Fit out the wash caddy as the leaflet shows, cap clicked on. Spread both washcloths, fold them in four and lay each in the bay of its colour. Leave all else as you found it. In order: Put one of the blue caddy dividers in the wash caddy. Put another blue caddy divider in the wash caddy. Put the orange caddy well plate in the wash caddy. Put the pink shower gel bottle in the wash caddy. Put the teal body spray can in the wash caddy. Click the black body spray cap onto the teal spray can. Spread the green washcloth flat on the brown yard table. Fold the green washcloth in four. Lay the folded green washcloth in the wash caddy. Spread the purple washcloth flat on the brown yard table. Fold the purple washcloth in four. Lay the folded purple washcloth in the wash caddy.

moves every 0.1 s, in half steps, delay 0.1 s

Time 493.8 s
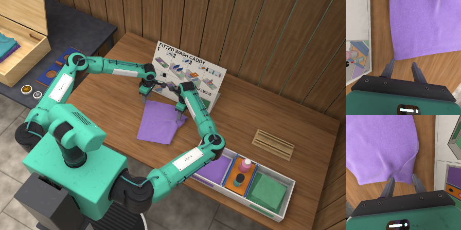C556 R538881504495599491548511587049e563813420 L489880531496599490455489411049e406793513

hold
hold
hold
R500498497
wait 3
R483498489501498499497 L499498499501498501497
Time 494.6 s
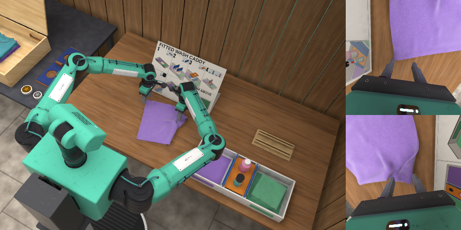C556 R539881504495599491548511587049e563813419 L489880531496599490455490411049e406793512

R464496480501496499495 L501498499503496500495
R438496464503490500500 L503498497504492498500
R419494455504488498497e505500494 L504498498503490497500
R406494448504486498500e504498496 L506498497504488498500
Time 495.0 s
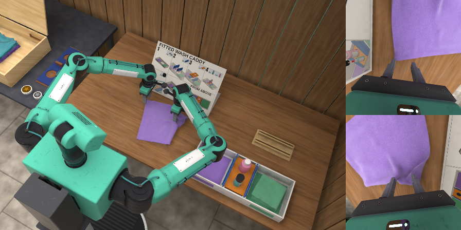C556 R530880499496600492544509589041e565814418 L490880531496600492459491409044e407792512

R406494448504486498500 L507498498506486497495
R405494447504484498500 L507498498506486497500
R406494448504484498495 L506496500504488498497
R403494448503486500500 L506496500504488498500
